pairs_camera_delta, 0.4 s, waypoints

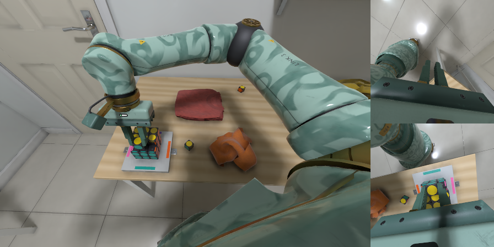R -137 51 360, 0 79 61, -100 -2 2, 26. L -387 185 195, 0 62 78, -43 -71 56, 12. Base. Head -30 52. Camera 450, 0 -61 -79

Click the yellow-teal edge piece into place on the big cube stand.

R: position x=-1 y=+8 z=+16 rotation rx=+0.0 ry=-0.4 rz=+0.3 grip=-26 | L: position x=+0 y=+0 z=+0 | base forward=+0 left=+0 turn_left=+0.0
